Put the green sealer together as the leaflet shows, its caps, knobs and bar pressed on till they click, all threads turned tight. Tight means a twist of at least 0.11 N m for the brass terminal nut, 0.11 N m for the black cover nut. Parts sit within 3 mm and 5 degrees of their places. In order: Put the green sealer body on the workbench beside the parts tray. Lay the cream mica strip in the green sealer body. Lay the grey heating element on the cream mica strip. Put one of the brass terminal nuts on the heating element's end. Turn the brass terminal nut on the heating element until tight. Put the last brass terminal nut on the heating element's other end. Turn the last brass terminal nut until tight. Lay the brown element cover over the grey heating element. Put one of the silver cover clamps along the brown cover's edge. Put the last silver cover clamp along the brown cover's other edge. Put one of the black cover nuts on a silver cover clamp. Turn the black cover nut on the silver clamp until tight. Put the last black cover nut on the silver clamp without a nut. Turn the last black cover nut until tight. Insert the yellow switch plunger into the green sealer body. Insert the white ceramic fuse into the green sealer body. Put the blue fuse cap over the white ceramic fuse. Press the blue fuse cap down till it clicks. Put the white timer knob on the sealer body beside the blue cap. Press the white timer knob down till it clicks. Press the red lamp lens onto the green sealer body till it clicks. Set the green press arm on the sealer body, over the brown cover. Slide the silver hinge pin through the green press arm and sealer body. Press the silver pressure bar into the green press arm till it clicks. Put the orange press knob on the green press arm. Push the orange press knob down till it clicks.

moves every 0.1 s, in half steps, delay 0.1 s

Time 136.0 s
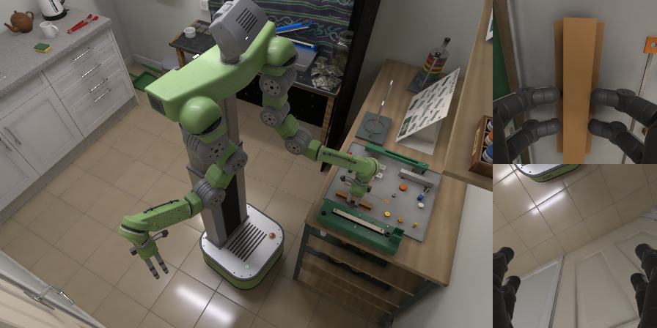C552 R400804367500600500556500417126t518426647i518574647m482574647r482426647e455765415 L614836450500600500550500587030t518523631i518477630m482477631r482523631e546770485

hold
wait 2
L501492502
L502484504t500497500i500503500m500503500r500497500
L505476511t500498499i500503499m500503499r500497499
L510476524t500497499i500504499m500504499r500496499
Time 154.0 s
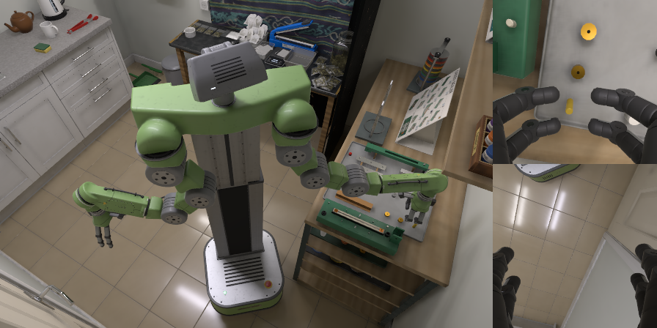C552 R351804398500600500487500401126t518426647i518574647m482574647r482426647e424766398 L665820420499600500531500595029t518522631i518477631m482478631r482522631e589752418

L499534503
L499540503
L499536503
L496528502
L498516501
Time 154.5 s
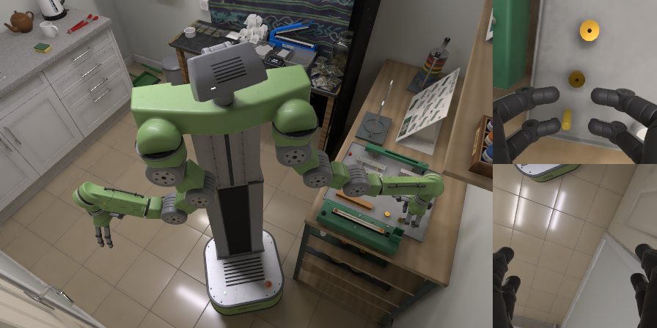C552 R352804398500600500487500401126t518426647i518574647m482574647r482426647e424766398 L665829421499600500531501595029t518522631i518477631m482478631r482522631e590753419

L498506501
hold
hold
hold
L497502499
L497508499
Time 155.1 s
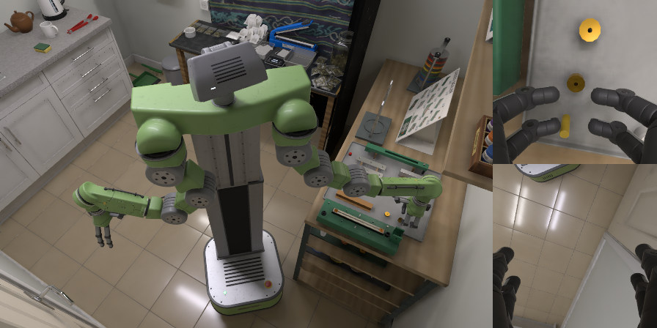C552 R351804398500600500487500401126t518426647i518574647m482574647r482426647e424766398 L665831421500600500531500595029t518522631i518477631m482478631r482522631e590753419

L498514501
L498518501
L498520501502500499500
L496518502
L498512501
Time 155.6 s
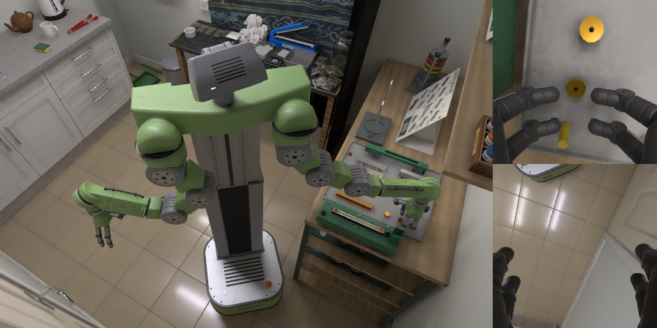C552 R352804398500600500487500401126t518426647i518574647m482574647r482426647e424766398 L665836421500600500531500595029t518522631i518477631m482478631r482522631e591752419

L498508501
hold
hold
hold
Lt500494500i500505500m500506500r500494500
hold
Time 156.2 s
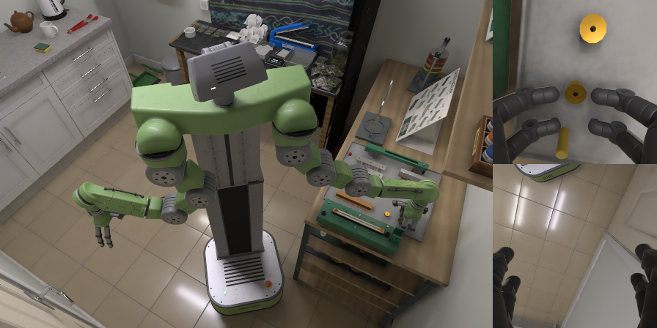C552 R351804398500600500487500401126t518426647i518574647m482574647r482426647e424766398 L665837421500600500531500595027t518521631i518478631m482479631r482521631e592752419

Li500505500
Lt500497500i500505500m500505500r500495500
Li500505500
Lt500502500i500501500m500501500r500499500
Lt500499498i500505497m500505497r500495497
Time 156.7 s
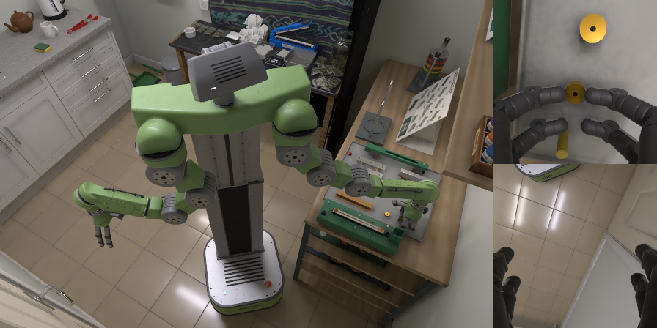C552 R351804398500600500487500401126t518426647i518574647m482574647r482426647e424766398 L665837421500600500531500595017t518517631i518484631m482486631r482514631e592752419

hold
Lt500496498i500506497m500506497r500494497
Li500505499
Lt500496499
Lt500495499i500506498m500502500r500498500
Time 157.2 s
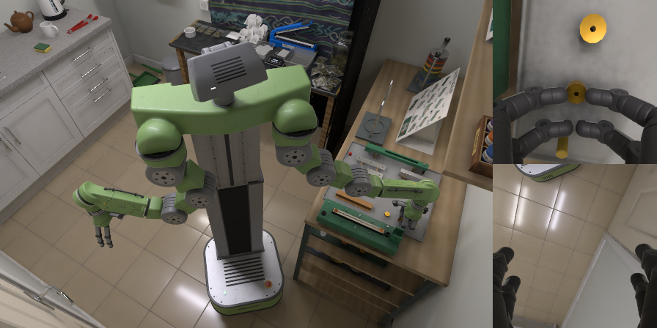C552 R351804398500600500487500401126t518426647i518574647m482574647r482426647e424766398 L665837421500600500531500595015t518517630i518485630m482492628r482508628e592752419

Lt500494498i500508497m500503499r500497499
Lt500494497i500509496m500504499r500496499
hold
Lt500496498i500507497m500500501r500500501
L497498499t500496499i500506498m500499501r500501501
L497494499t500497499i500505499m500498501r500502501
L498486501i500504499
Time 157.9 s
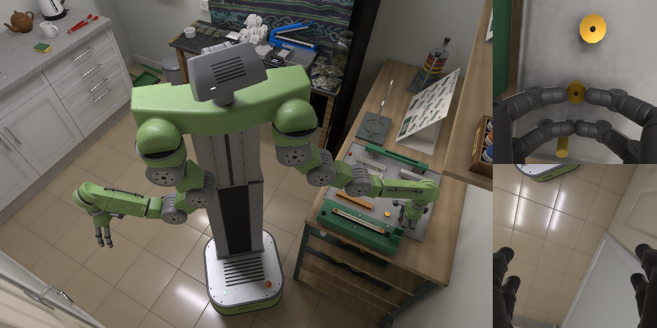C552 R351804398500600500487500401126t518426647i518574647m482574647r482426647e424766398 L665837421500600500531500595014t518516631i518485631m482493629r482507629e591752419

L498476501499498498500t500498499i500503499m500498501r500502501
L497466499499494498500
L492460497500484500500
L488458494500470500500
L480460492500452500500m500499500r500501500
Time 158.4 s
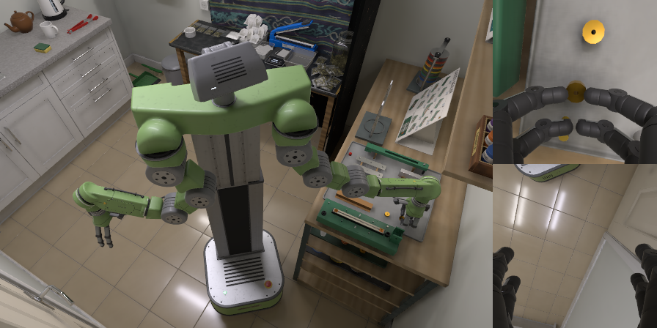C552 R351804398500600500487500401126t518426647i518574647m482574647r482426647e424766398 L664828421500600500520500598014t518516631i518486631m482491630r482509630e588754418

L474460488500434500500t500499499
L469462486498422501500e471512494
L466462485498416501500e471512494
L466460485499414503500e471508494
L466460485499412503500
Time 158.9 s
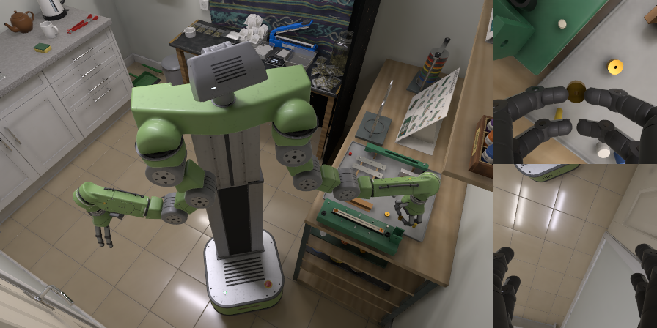C552 R351804398500600500487500401126t518426647i518574647m482574647r482426647e424765398 L658820417501600500461500592014t518516631i518486631m482490630r482510630e579757417

L466462485499412503500
L466462485500412500500
L466462485500412500500
L464464484498412501500
L465470483499412503500
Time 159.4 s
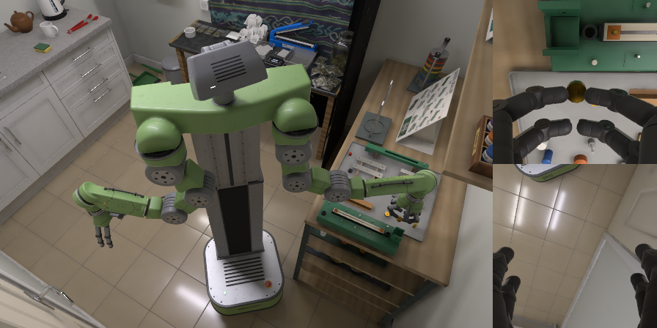C552 R351804398500600500487500401126t518426647i518574647m482574647r482426647e424765398 L649810413501600500407501537014t518516631i518486631m482490630r482510630e571756415

L466478485499412503500
L466486485499410503500
L466492485500410500500
L466496485500412500500
L466500485500412500500
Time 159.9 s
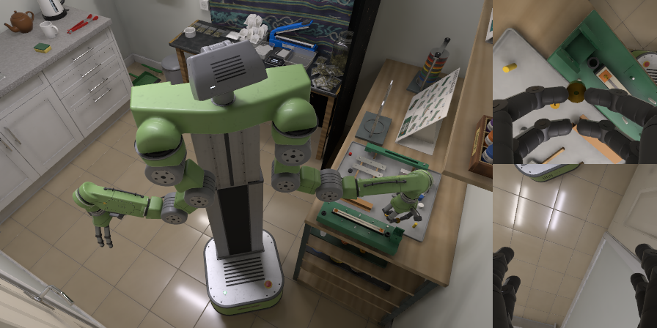C552 R351804398500600500487500401126t518426647i518574647m482574647r482426647e424765398 L640805409501600500412501453014t518516631i518486631m482490630r482510630e563753414

L466506485498412501500e470500499
L466512485498412501500e470506499
L468516484498414501500
L468518484501414502500
L470522488501420502500
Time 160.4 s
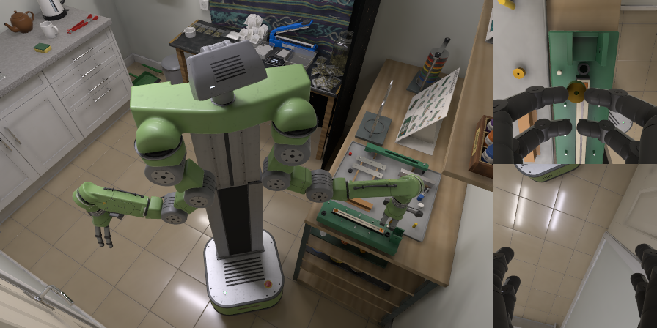C552 R351804398500600500487500401126t518426647i518574647m482574647r482426647e424765398 L632808405500600500463500407014t518516631i518486631m482490630r482510630e555753414

L472524489500430500500
L478526491500446500500
L486526494500464500500
L493522499500482500500
L497518499
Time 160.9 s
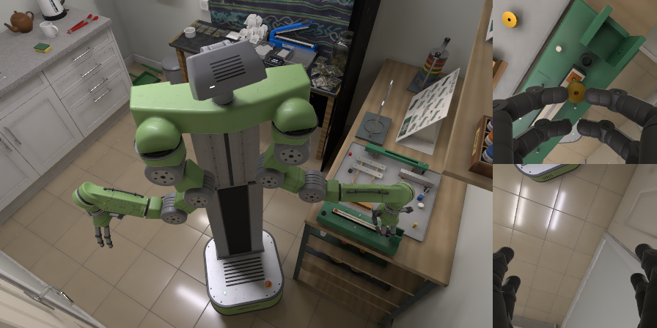C552 R351804398500600500487500401126t518426647i518574647m482574647r482426647e424765398 L627815403500600500512500401014t518516631i518486631m482490630r482510630e551754413

L500512500500498500500
hold
hold
hold
hold
hold
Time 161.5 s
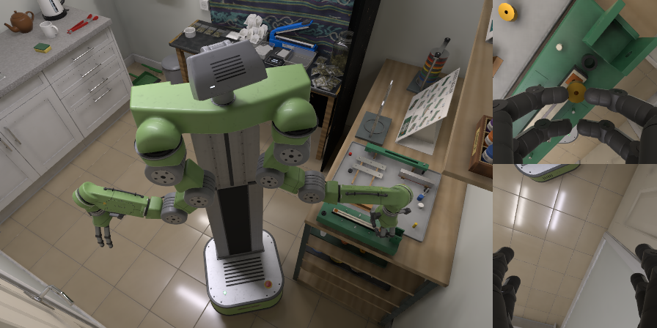C552 R351804398500600500487500401126t518426647i518574647m482574647r482426647e424765398 L626817403500600500514500401014t518516631i518486631m482490630r482510630e551754413

L501500502
L502502504
L503502505
L502504504
L501506502
hold
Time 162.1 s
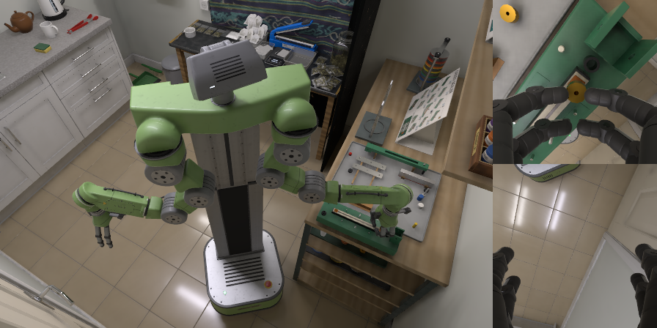C552 R351804398500600500487500401126t518426647i518574647m482574647r482426647e424765398 L627818403500600501514501401014t518516631i518486631m482490630r482510630e551755414

hold
hold
L499504498
L497510499499500498500
L497512499
L498510501500506500500
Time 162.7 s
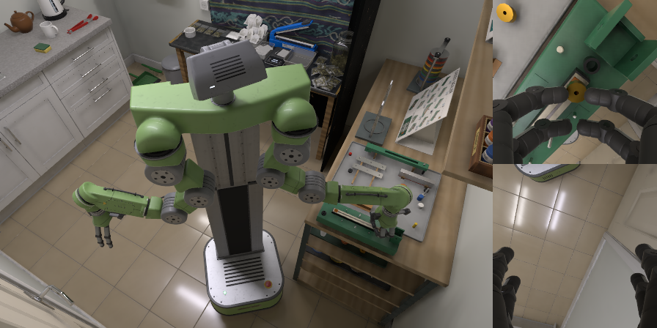C552 R351804398500600500487500401126t518426647i518574647m482574647r482426647e424765398 L627819403500600500514500401013t518515630i518486631m482490630r482510630e550755414

L500508504500538500500
L500506509500574500500
L502506513501592502500
L504506513501598502500e505516502
Re500500500 L506506513501598502500e508518503
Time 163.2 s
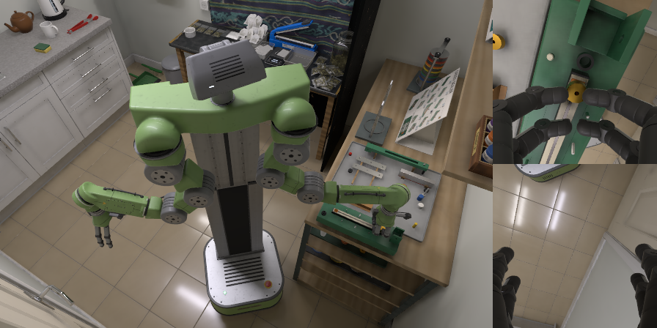C552 R351804399500600500487500401126t518426647i518574647m482574647r482426647e424765398 L627820406501600500456500410012t518514629i518486631m482490630r482510630e551757414

Re500496500 L507506510501598502500e510516502
L509506509501598502500
L510506506501592502500i500502499
L506504504501564502500t500502502i500500499m500497501r500503501
L501504502500526500500t500503502i500497500m500494501r500506501
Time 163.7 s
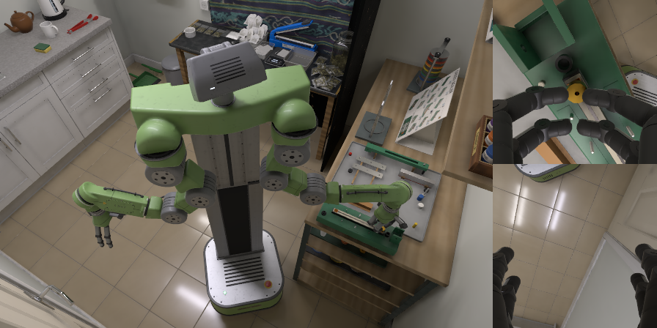C552 R351804399500600500487500401126t518426647i518574647m482574647r482426647e424765398 L630820408500600500407500464012t518514629i518486631m482490630r482510630e554760414

L493504499500474500500t500505502i500495500m500492501r500508501
L487504495501432502500
L485504492501410502500t500506503m500496500r500504500
L486504489501404502500t500505503
L489504487500404500500t500505503
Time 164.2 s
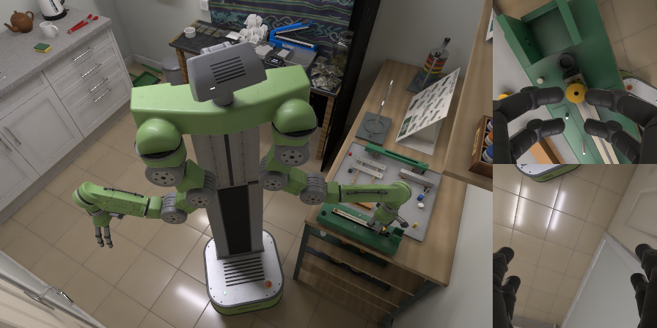C552 R351804399500600500487500401126t518426647i518574647m482574647r482426647e424765398 L628820407500600499436500423022t518519630i518481631m482481631r482519631e551758414

Re500498500 L493504486501406502500t500502501e494496496
L496500487500406500500t500499500
L498498487500412500500t500495499i500503500m500503500r500497500
L498498492500438500500t500495498i500505498m500505498r500495498
L498498496500470500500t500487493i500519490m500519490r500481490
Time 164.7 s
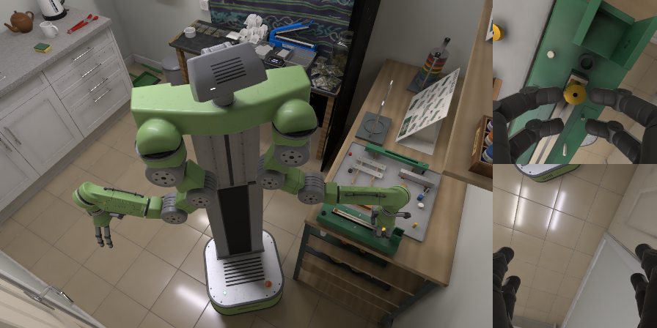C552 R351804398500600500487500401126t518426647i518574647m482574647r482426647e425765398 L627820403500600500507500400018t518517631i518483630m482483630r482517630e551756414

L497500499500494500500t500501500i500500501m500503500r500497500
L498502501500512500500t500498499i500504499m500501500r500499500
L500502509500554500500i500505498
L501502515500596500500t500496499i500506498m500501500r500499500
L506502517500620500500m500501500r500499500
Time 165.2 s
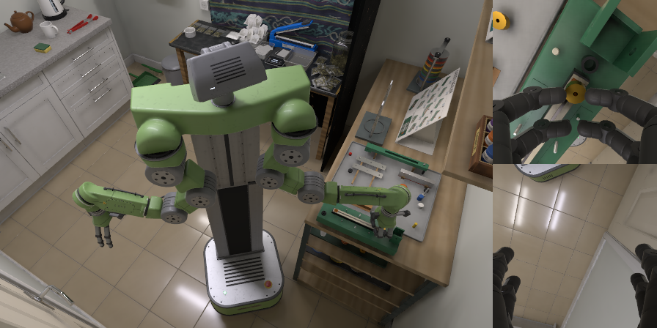C552 R351804398500600500487500401126t518426647i518574647m482574647r482426647e425765398 L627820405501600500476500403016t518517630i518484630m482489628r482511628e550757414

L508502516500624500500
L511502514500624500500
L514502511503618501500t500498499i500505498
L510502506503580501500t500499500i500502500
Lt500501500i500499500m500499500r500501500
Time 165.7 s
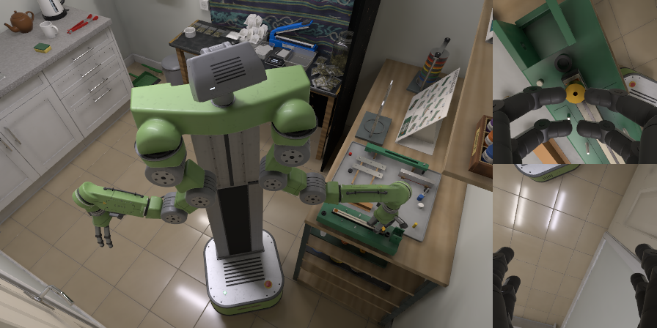C552 R351804398500600500487500401126t518426647i518574647m482574647r482426647e425765398 L630820408500600500407500463016t518516630i518484630m482490628r482510628e553759414

L496502500500474500500t500502500m500498500r500502500
L489502496500430500500t500503500i500497500m500497500r500503500
L488502493500408500500t500503500i500497500m500497500r500503500
L489500490500406500500i500497500m500497500r500503500
L490498489500406500500i500499500m500495501r500505501
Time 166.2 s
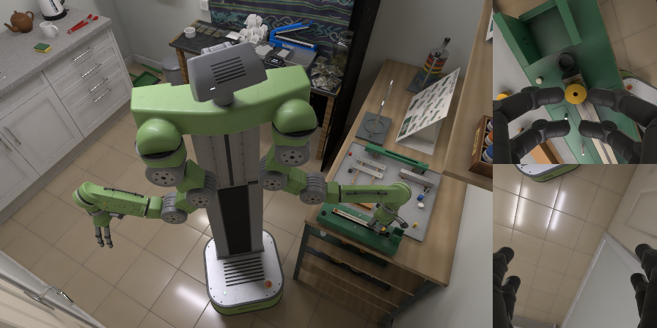C552 R351804398500600500487500401126t518426647i518574647m482574647r482426647e425765398 L628820406500600500436500423023t518520630i518481630m482487628r482513628e551757414

L494498487500406500500t500500501m500495502r500505502
L496500487500406500500m500496502
L498500486500412500500t500499500
L498500492500444500500t500499500r500501501
L499498498500478500500
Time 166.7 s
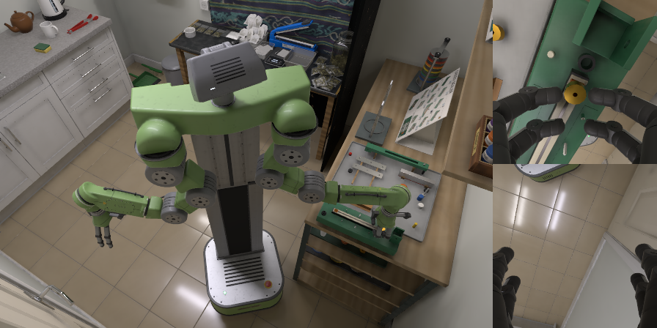C552 R351804398500600500487500401126t518426647i518574647m482574647r482426647e425765398 L627820403500600500505500400023t518519630i518480630m482482630r482518630e551754414

L500498500m500499500
Lr500501500
hold
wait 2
L501500502
hold
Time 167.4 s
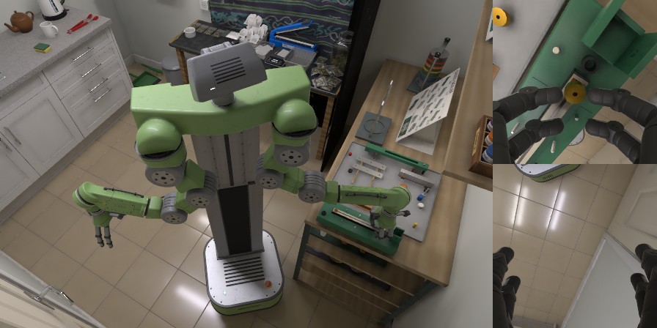C552 R351804398500600500487500401126t518426647i518574647m482574647r482426647e425765398 L627820403500600500507500400022t518519631i518480630m482481630r482519631e551754414

hold
hold
L498500501500494500500t500495500i500505500m500505500r500495500
L499500498498490501500
L500500500498496501500t500499500
L499500503500512500500t500495496i500509495m500508495r500491495
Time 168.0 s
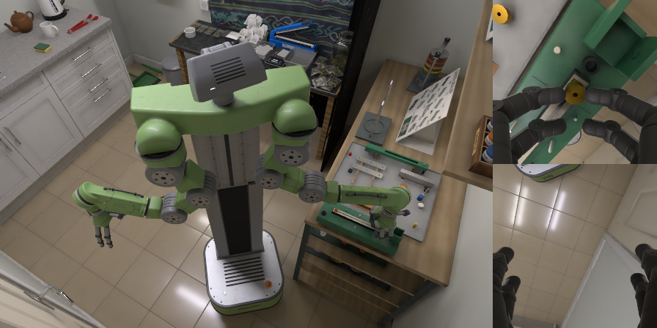C552 R351804398500600500487500401126t518426647i518574647m482574647r482426647e425765398 L627820403500600500509500400017t518517631i518484631m482486630r482514630e551754414

L500500509502554499500t500486490i500521486m500519487r500481486
L501500515500596500500t500480486i500527479m500525480r500475480
L507500519500618500500t500485490i500523484m500514490r500486490
L509500518500624500500t501483491i500524485m500514493r500486493
L512500516499624498500t501486493i500521488m500511495r500489495
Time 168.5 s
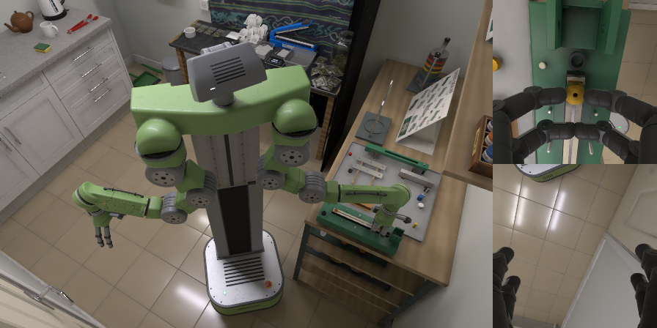C552 R351804398500600500487500401126t518426647i518574647m482574647r482426647e425765398 L628820407500600500428500430014t518515630i518484630m482494626r482506626e552756414

L515500513499616498500t500490495i500515492m500507497r500493497
L512502507502578499500t499497498i500506497m500503498r500497498
Lt499501499i500500499m500500498r500500498
L496502500500474500500t500502499i500498499m500499498r500501498
L489502496500430500500t500502500i500497500m500498499r500502499
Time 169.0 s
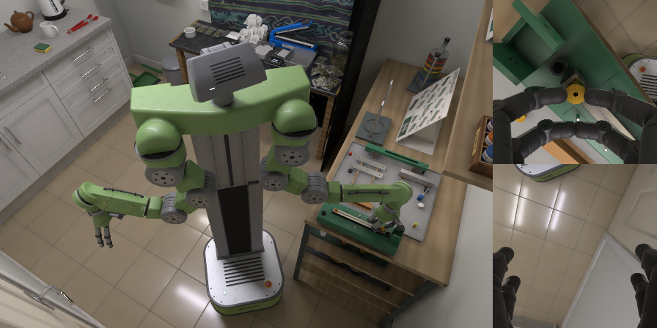C552 R351804398500600500487500401126t518426647i518574647m482574647r482426647e425765398 L630820408500600500407500462016t518516630i518484630m482493625r482507625e553757415

L488500493500408500500t500503500i500496500m500497500r500503500
L489500490500404500500t500503500
L492500488500406500500i500499500
L492500488499406503500t500500501m500495502r500505502
L496498487498406501500m500493504r500507504
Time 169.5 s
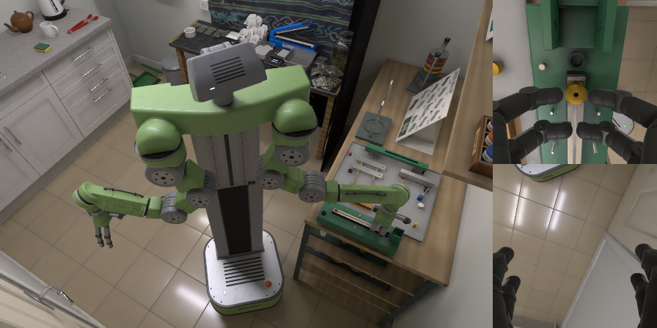C552 R351804398500600500487500401126t518426647i518574647m482574647r482426647e425765398 L627820405500600500466500406023t518520630i518481630m482490625r482510626e551754414

L498500486500410500500t501494501i500502501m500496505r500504505
L497500490500438500500i500504501m500499504
L498498496500470500500t500498500r500499502
L498498501500494500500t500497498i500504498m500503499r500497499
L500500504500512500500t500491494i500512493m500511493r500489493
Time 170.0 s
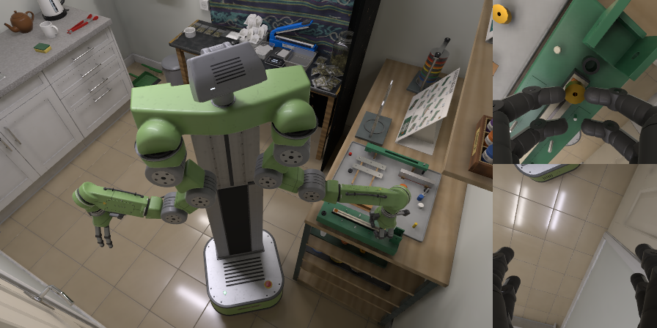C552 R351804398500600500487500401126t518426647i518574647m482574647r482426647e425765398 L627820403500600500511500401017t518516631i518483631m482486631r482514630e551752414

L501500511500554500500t500489493i500514491m500513491r500487491
L503500516500596500500t500490494i500512493m500509494r500491494
L507500519500620500500i500513492m500504498r500496498
L510500517500624500500t500491495i500512493m500503499r500497499
L514500515502624499500t500493496i500509495m500501501r500499501
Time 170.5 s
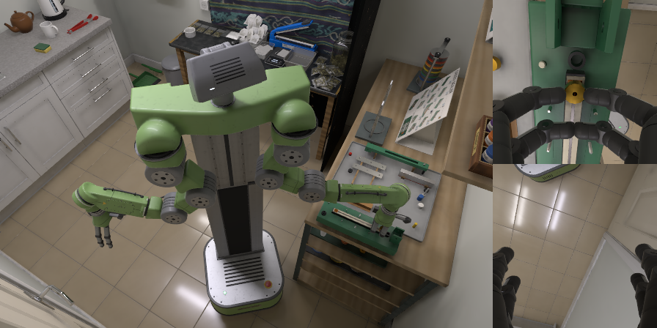C552 R351804398500600500487500401126t518426647i518574647m482574647r482426647e425765398 L628820407500600500428500430015t518515630i518484630m482494626r482507625e551754414

L515500513502616499500t500495498i500506497m500499501r500501501
L511500508500578500500t500498499i500502499m500500499r500500499
Lt500501500i500499500m500500499r500500499
L497502499500474500500m500499499r500501499
L491502495500430500500t500502500i500497500m500498500r500502500
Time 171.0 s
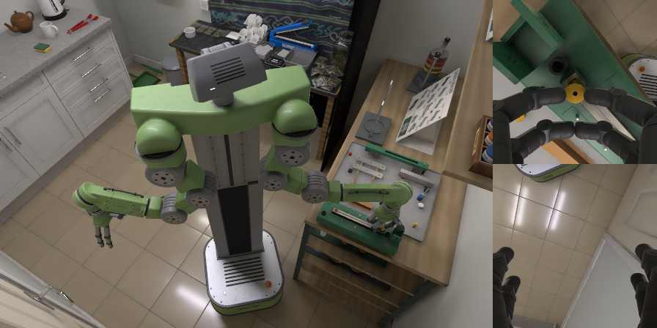C552 R351804398500600500487500401126t518426647i518574647m482574647r482426647e425765398 L630820408500600500407500462017t518516631i518483630m482493626r482508626e553756415

L488500493500408500500t500503500i500497500m500497500r500503500
L489498490500406500500t500504500i500497500m500497500r500503500
L490500489500406500500i500499500
L493500486500406500500i500501500m500495501r500504501
L496500487500406500500t500499500i500501500m500494503r500506503
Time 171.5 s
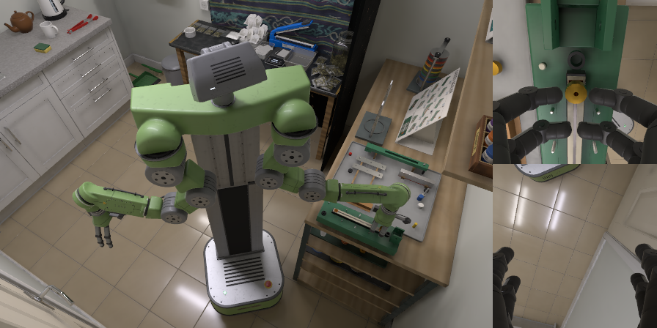C552 R351804398500600500487500401126t518426647i518574647m482574647r482426647e425765398 L627820405500600500473500404024t518521631i518481630m482488626r482512626e551752414

L497500488500412500500m500494504r500506504
L497500493500442500500m500495504r500505504
Lm500497502
Lm500498501r500502501
hold
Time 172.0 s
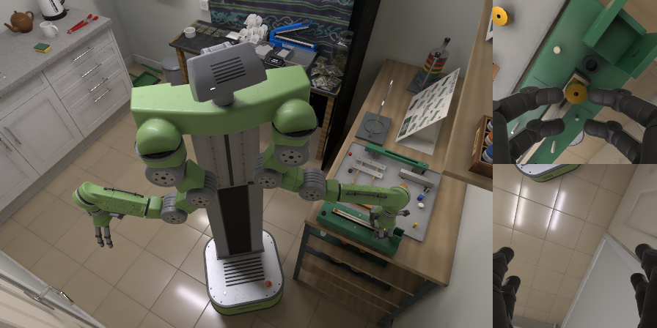C552 R351804398500600500487500401126t518426647i518574647m482574647r482426647e425765398 L627820403500600500507500400022t518519631i518481630m482482630r482518630e551750414

L500500500498500501500t500496500i500502500m500502500r500498500
L502500499498496501500t500495500i500504500m500504500r500496500
L502500499500492500500
L500500500500496500500t500493496i500510495m500510495r500490495
L497500504500512500500t500484489i500523484m500522484r500478484
L498500510500554500500t500487492i500520488m500517489r500483489
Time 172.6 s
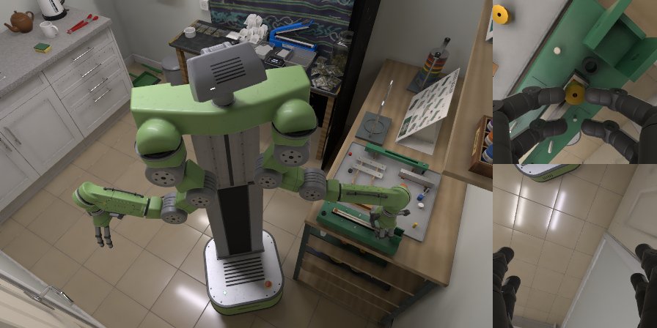C552 R351804398500600500487500401126t518426647i518574647m482574647r482426647e425765398 L627820403500600499507499400016t518516631i518483630m482493625r482507625e551750414

L501500515500596500500t500484491i500523487m500512494r500488494
L504500518502618499500t500484490i500523486r500488494
L509500518502624499500t500485491i500522487r500489495
L512502516500624500500t500489493i500518490m500506496r500494496
L513502514500616500500t500493496i500512494m500503498r500497498
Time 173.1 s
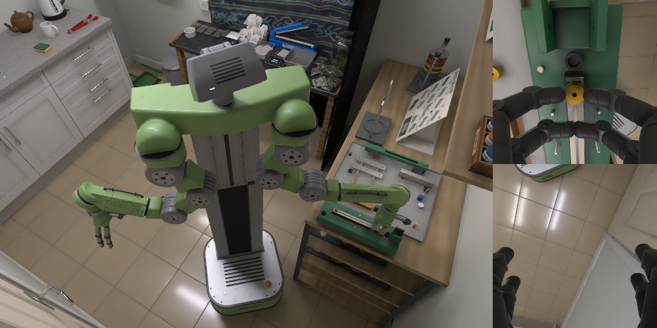C552 R351804398500600500487500401126t518426647i518574647m482574647r482426647e425765398 L629820407500600500421500439016t518515631i518483631m482494626r482506627e552753414

L511502508500578500500t500497498i500504498m500501499r500499499
Lt500501500i500499500m500499500r500501500
L496502502500474500500t500501500
L490500498500430500500t500502500i500497500m500498500r500502500
L488500493500408500500t500503500i500497500m500498500r500502500e488496499
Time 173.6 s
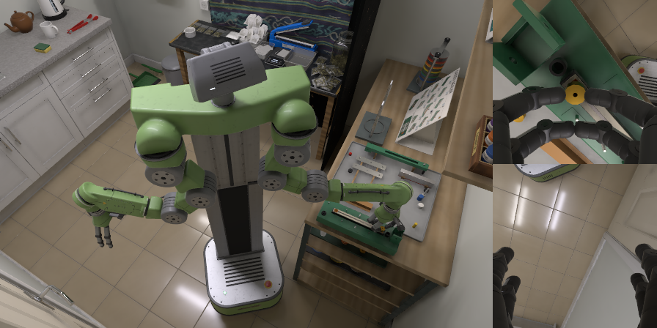C552 R351804398500600500487500401126t518426647i518574647m482574647r482426647e425765398 L629820407500600499414500449019t518517631i518482631m482492627r482508627e553754415

L489500490500404500500t500504500i500496500m500493501r500507501e490498498
L490500489500404500500t500502499i500498500m500492502r500508502
L492500488500406500500t501500500i500501500m500492503r500508503
L496500487501406502500
L498498486501410502500t500494500i500503500m500500502r500499502
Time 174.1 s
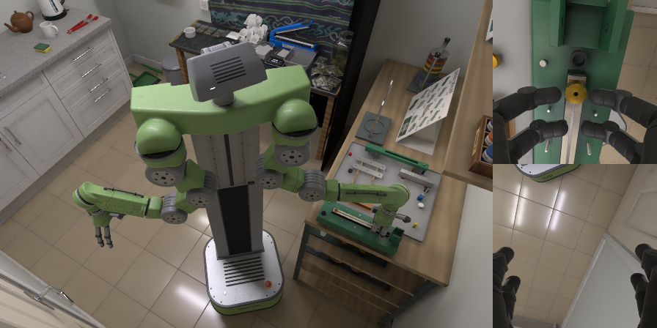C552 R351804398500600500487500401126t518426647i518574647m482574647r482426647e425765398 L627821405500600500473500404024t518520631i518480631m482484629r482516629e551751414

L499498489500438500500i500505500m500503501
L500500496500470500500i500505500m500503501
L498500501500494500500t500495497i500507496m500506496r500494496
L499500503500512500500t500496497i500505496m500504497r500496497
L501500511500554500500t500496498i500505498r500497499
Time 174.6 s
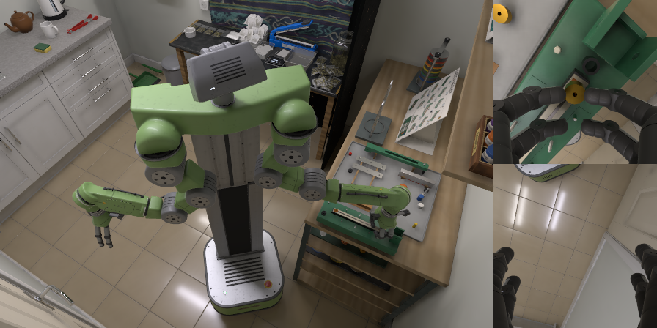C552 R351804398500600500487500401126t518426647i518574647m482574647r482426647e425765398 L627820403500600500507500400016t518515630i518484630m482489628r482511628e551750414

L502500517500596500500i500505498m500501500r500498500
L504500518500618500500t500496498i500506498m500502500
L509502518500624500500t500495498i500505498
L512502516500624500500
L512502512500616500500t500497499i500504499e512518501
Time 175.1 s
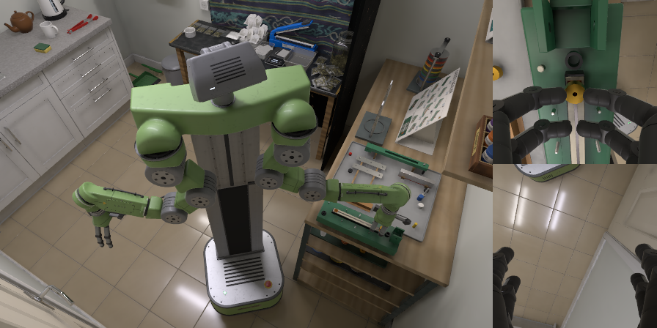C552 R351804398500600500487500401126t518426647i518574647m482574647r482426647e425765398 L628820407500600500428500431015t518515630i518484630m482490627r482510628e552753414

Re500502500 L511502508500578500500t500499499i500501499m500499500e509516500
L504502505500530500500t500501500i500499500r500501500
L496502500500474500500t500502500m500498500r500502500
L489502496500430500500t500502500i500497500m500497500r500503500
L488500493500408500500t500503500i500497500m500496500r500503500
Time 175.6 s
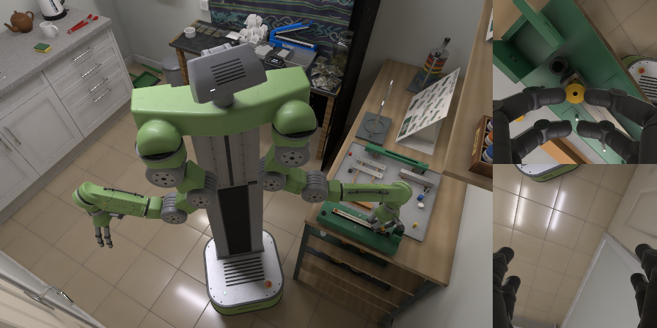C552 R351804398500600500487500401126t518426647i518574647m482574647r482426647e424765398 L629820408500600499410500456017t518516630i518483630m482489627r482511628e552754415

L490498489500404500500t500503500i500497500r500503500
L491500486501406502500
L494500487501406502500i500501500m500497501r500504501
L494500487500406500500i500501501m500496502r500504502
L497498488500412500500r500504502
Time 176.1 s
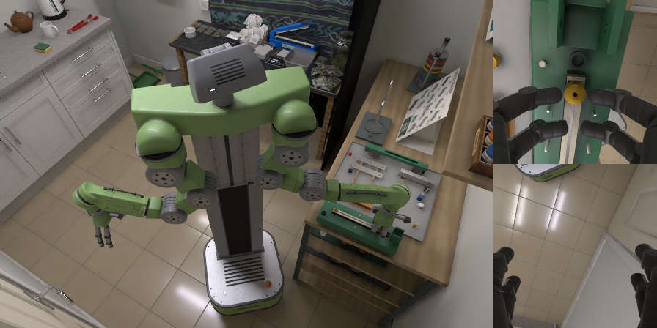C552 R351804398500600500487500401126t518426647i518574647m482574647r482426647e424765398 L627821405500600500482500402023t518520630i518481630m482484628r482516629e551751414

L498498492500444500500t500499501m500497502
L500498496500478500500r500502501
hold
hold
L501500502500496500500t500496499i500503500m500502500r500498500
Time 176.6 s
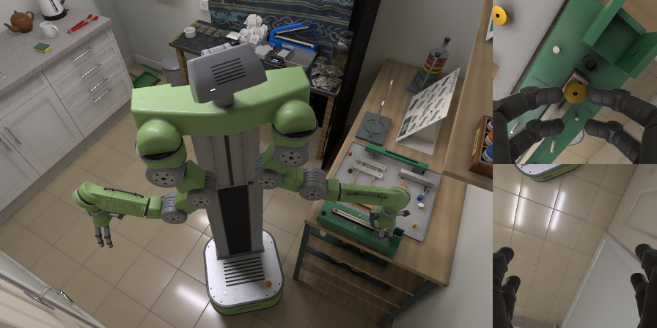C552 R351804398500600500487500401126t518426647i518574647m482574647r482426647e425765398 L627820403500600500507500400022t518519631i518481631m482482630r482519630e551749414

L500500500500492500500t500496498i500504498m500504498r500496498
L500500500500496500500t500487493i500518490m500518490r500482490
L499500503500512500500t500480486i500529478m500528479r500472479
L501500511499554498500t500480486m500524482r500475482
L502500517499596498500t501479486i500530479m500518490r500482489
